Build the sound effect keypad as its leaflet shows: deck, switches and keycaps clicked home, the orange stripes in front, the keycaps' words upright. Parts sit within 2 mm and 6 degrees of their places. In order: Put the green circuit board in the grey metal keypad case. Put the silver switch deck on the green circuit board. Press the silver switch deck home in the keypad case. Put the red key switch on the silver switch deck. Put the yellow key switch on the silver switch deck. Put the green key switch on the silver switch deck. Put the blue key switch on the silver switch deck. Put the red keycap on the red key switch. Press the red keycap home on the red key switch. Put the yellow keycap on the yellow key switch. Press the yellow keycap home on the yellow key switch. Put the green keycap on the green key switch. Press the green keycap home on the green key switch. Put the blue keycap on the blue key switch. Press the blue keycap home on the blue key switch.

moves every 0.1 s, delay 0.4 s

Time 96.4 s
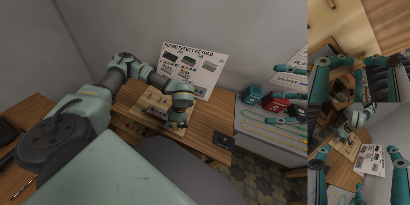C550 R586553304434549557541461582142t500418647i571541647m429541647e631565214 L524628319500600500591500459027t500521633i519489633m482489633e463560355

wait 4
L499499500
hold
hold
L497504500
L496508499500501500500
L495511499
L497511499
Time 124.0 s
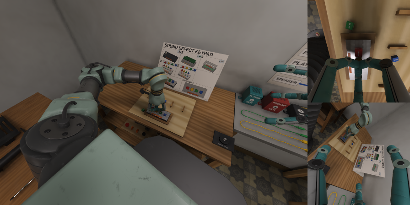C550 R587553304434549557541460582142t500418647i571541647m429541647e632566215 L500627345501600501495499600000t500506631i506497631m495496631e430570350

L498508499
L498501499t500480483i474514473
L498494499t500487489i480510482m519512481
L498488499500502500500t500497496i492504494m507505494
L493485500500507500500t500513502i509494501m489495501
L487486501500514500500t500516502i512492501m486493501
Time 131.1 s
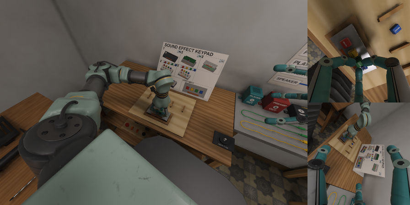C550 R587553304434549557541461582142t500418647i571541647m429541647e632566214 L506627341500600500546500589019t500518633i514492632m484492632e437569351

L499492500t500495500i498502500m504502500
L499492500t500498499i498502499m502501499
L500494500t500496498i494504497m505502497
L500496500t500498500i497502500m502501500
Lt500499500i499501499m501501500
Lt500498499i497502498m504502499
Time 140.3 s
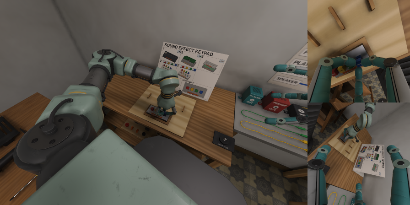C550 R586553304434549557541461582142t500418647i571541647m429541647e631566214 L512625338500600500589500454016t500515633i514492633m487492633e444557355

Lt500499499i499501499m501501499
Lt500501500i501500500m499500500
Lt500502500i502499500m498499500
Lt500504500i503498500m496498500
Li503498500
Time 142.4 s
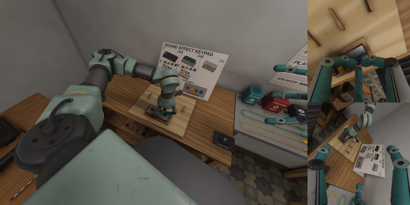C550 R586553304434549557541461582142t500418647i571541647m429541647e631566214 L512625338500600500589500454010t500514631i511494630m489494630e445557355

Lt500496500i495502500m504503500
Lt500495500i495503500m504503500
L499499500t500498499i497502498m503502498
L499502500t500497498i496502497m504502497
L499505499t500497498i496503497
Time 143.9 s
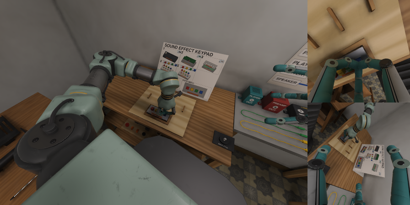C550 R587553304434549557541460582142t500418647i571541647m429541647e632566215 L513627339501600501589500454000t500505630i505496631m494496630e445558355

L498516499
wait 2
L498508498i475516473
L498500498m526515474
L498493498t500488490i482512482m519511483
L498485498t500498497i494505494m507504494
L498474498t500514502i511494501m490494501
L498468499t500522502i520489501m481489502
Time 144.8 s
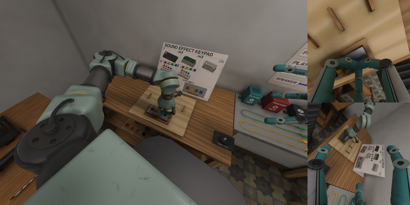C550 R590558304435549558543460581142t500418647i571541647m429541647e633570214 L516631340500600501588500453000t500505630i505496631m494496630e449563357

L496471501501499498500t500525506i525485508m475485509
L493477505503497497500t500522511i526485515m474485515
L486480511507495493500t500527512i522487511m477487511
L480479516511493490500t500529509i524486507m476486507
L475477519514491487500t500527503i524486502m476486502
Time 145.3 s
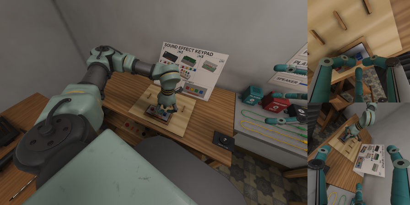C550 R586553304434549557541460582142t500418647i571541647m429541647e632565214 L512618338500600501589500454026t500522633i518490632m482490633e444554355

L473477521514490486500t500528501i525486501m475486501
L472479522514490485500i519489499m481489499
L472481522514491484500t500513499
L472483522514491484500
L472485522513491484500
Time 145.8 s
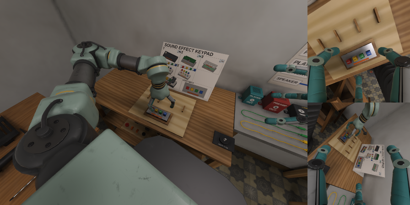C550 R586553304434549557541461582142t500418647i571541647m429541647e631566214 L505609345513598515593493463114t500564647i556468647m444468647e431549352

L473487522513491483500
L473489522512492482500
L474492521512492483500
L476494519511493484500
L482498514508495488500
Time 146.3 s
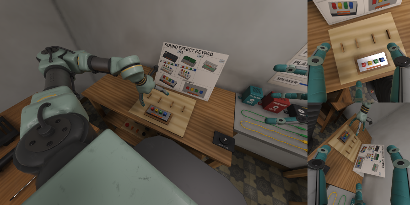C550 R587553304434549557541461582142t500418647i571541647m429541647e632566214 L493601356532586539594477473142t500582646i571459646m429459646e406549341

L487501509505497491500
L494502504
L497501501
L500500499501500500500
hold
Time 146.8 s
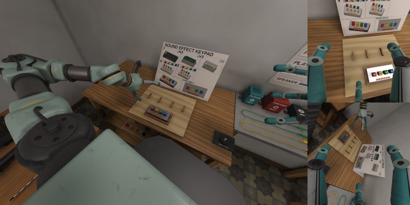C550 R587553304434549557541460582142t500418647i571541647m429541647e632566214 L483598365546569556588459478142t500582646i571459646m429459646e388549325

hold
hold
hold
hold
hold
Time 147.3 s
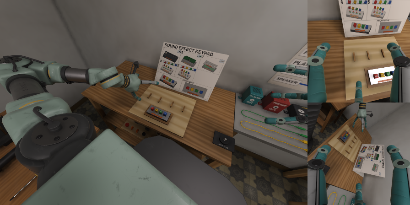C550 R587553304434549557541461582142t500418647i571541647m429541647e632566214 L482599366547567558588457478142t500582646i571459646m429459646e385548322

hold
hold
hold
hold
hold
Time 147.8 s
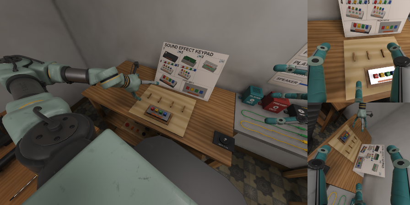C550 R587553304434549557541461582142t500418647i571541647m429541647e632566214 L482599366547567558588457478142t500582646i571459646m429459646e386548322

hold
hold
hold
hold
hold
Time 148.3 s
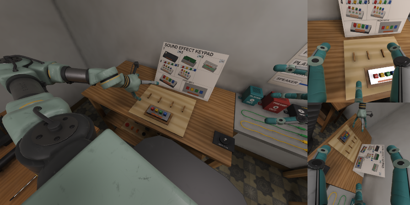C550 R587553304434549557541461582142t500418647i571541647m429541647e632566214 L482599366547567558588457478142t500582646i571459646m429459646e386548322

done
